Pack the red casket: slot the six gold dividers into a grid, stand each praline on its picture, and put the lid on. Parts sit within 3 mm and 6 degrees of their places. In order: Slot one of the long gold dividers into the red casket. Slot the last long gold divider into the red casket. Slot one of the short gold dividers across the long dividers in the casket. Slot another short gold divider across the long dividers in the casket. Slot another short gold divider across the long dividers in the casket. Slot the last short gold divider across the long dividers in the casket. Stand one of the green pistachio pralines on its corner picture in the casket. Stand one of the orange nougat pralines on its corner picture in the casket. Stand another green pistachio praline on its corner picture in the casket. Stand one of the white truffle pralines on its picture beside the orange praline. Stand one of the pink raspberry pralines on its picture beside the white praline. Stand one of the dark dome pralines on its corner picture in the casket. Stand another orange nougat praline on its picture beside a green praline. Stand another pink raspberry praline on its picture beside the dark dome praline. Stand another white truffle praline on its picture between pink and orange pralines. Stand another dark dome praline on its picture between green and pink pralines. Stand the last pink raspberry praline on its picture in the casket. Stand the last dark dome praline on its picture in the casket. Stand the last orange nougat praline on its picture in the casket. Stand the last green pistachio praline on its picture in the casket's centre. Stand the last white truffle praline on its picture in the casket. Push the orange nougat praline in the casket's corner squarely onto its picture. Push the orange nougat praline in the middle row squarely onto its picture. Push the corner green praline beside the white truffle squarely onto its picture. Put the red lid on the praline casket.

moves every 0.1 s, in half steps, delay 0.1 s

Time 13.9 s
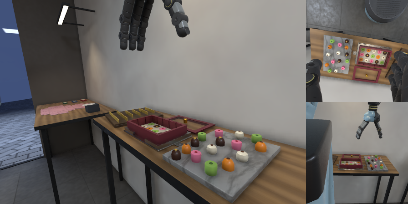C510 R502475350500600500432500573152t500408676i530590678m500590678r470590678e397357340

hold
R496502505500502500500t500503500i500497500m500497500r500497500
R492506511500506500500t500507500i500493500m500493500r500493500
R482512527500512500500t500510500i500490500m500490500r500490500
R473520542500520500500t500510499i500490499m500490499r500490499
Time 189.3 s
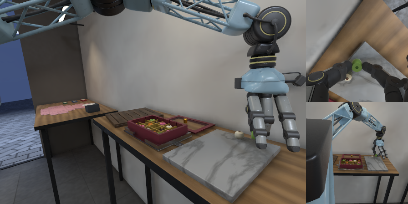C510 R574542354499600498473498404020t500477676i530610668m500521678r470613666e468432375

R411472541500496500500
R398494546499494502500
R393500549499494502500
R393498549499494502500i500501499r500501500
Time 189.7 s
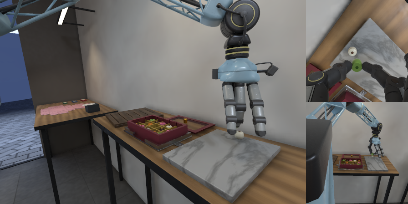C510 R558536361500600498475498403020t500477676i530608669m500521678r470608669e457414384

R393498549499494502500
R395500549499494502500
R395500549499494502500
R393500549499494502500
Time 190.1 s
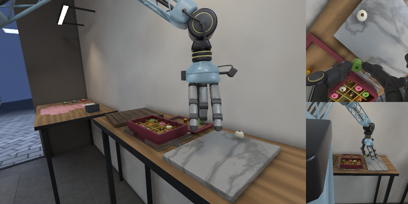C510 R537536371500600498479498402020t500477676i530609669m500521678r470609669e443400392

R393498549500492503500
R399500547500494503500
R407500543500494503500
R419502537
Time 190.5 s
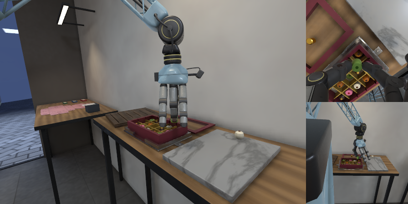C510 R515536381500600498484498401020t500477676i530609668m500521678r470609669e430389396

R434506531
R454510521499498502500
R473514512
R487512508
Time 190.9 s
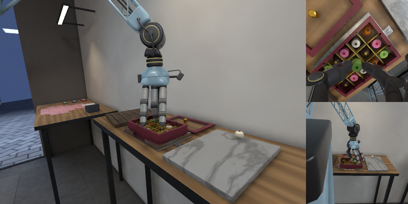C510 R501537387500600497486497401020t500477676i530609668m500521678r470609669e422384399

hold
hold
hold
hold
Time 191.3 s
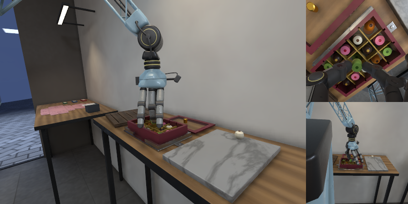C510 R500538388499600497486497401020t500477676i530609668m500521678r470609669e422384400

R501506498
R501512498
R501516498
R500516500
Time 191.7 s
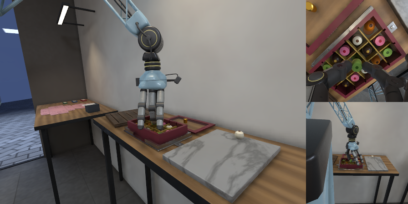C510 R500540388499600497486497401020t500477676i530609668m500521678r470609669e422385400

R500512500
R500508500t500503499m500495499
Rt500501500m500498500
Rt500499500m500501500
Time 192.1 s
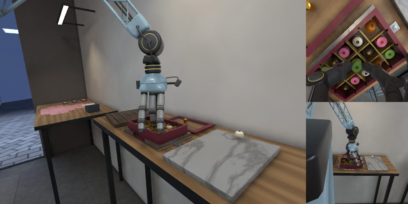C510 R500542388499600497486497401021t500477676i530609668m500521678r470609669e424386400

hold
Rt500499500
Rt500499500m500501500
Rt500497500m500503500
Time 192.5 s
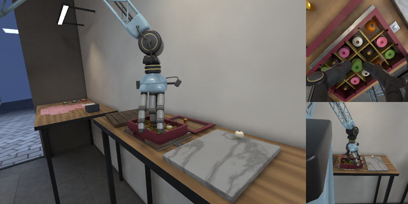C510 R500542388499600497486497401024t500476676i530609668m500523679r470609669e424386400

Rt500496500m500504500
Rt500497500i500504498m500503500r500504498
Ri500509494m500501500r500509493
Ri500511492r500511492
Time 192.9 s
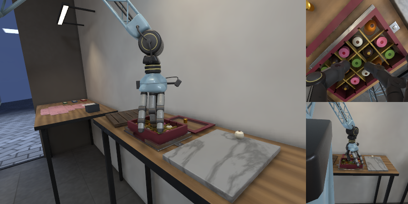C510 R500542388499600497486497401030t500472676i530612667m500526679r470612667e424386400

Ri500510492r500510492
Ri500507494r500507494
hold
Ri500502498r500502498
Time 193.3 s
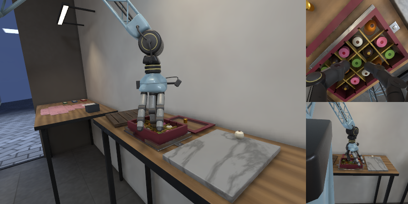C510 R500542388499600497486497401031t500472676i530623659m500526679r470622659e424386400

hold
R500492500t500498499i500501499m500501499r500501499
R501476498
R522468491
R553470480t500499500m500501500
